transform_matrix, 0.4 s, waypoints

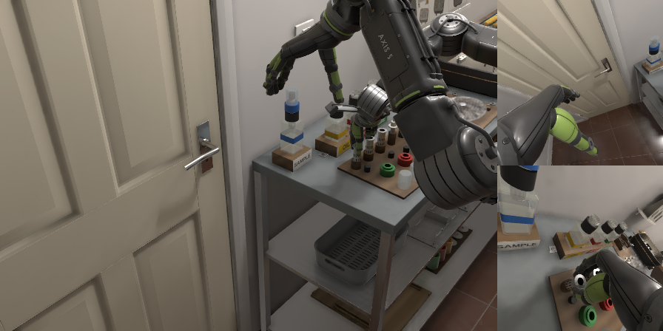R 512 -104 73, -1 0 -100, 48 -88 0, 16, tips 15 30 125, 24 60 126, 6 60 126, -10 40 66, -22 39 60. L 462 339 442, 0 0 -100, -100 0 0, 96, tips 15 12 123, 21 -106 124, 4 -106 125, -13 -107 122, -28 -104 102. Base. Camera 104 1101 831, 45 -71 -54, -85 -52 -4
right matrix: 0.880 0.475 -0.009 0.512 0.475 -0.880 -0.001 -0.104 -0.009 -0.003 -1.000 0.073; gripper: 0.016; thumb: 0.015 0.030 0.125; index: 0.024 0.060 0.126; middle: 0.006 0.060 0.126; ring: -0.010 0.040 0.066; little: -0.022 0.039 0.060
left matrix: 0.001 -1.000 -0.003 0.462 -1.000 -0.001 -0.004 0.339 0.004 0.003 -1.000 0.442; gripper: 0.096; thumb: 0.015 0.012 0.123; index: 0.021 -0.106 0.124; middle: 0.004 -0.106 0.125; ring: -0.013 -0.107 0.122; little: -0.028 -0.104 0.102
base: 0.000 0.000 0.000

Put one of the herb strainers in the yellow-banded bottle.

right matrix: 0.880 0.475 -0.010 0.512 0.475 -0.880 -0.001 -0.103 -0.009 -0.004 -1.000 0.084; gripper: 0.000; thumb: 0.016 0.041 0.121; index: 0.023 0.055 0.124; middle: 0.006 0.057 0.123; ring: -0.010 0.040 0.062; little: -0.020 0.040 0.056
